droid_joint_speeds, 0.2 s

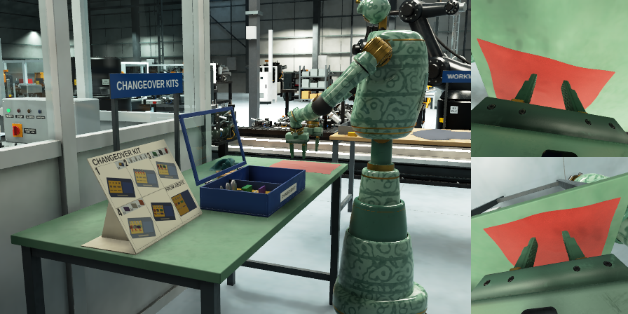R joints 45 47 -81 91 83 -69 -20, 384 -235 78, 1 18 -98, -99 10 1, 50. L joints 44 7 -74 68 75 -86 -15, 407 -7 77, -3 -16 -99, 99 -11 -1, 50. Torso joints 519. Base. Camera -95 2395 504, 33 -93 -17, -94 -33 -1

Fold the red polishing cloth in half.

[-0.11, -0.12, 0.00, -0.30, -0.07, 0.20, -0.23, 0.55, -0.07, -0.15, -0.02, -0.35, -0.14, 0.25, -0.20, 0.55, 0.000, 0.000, 0.000, 0.00]
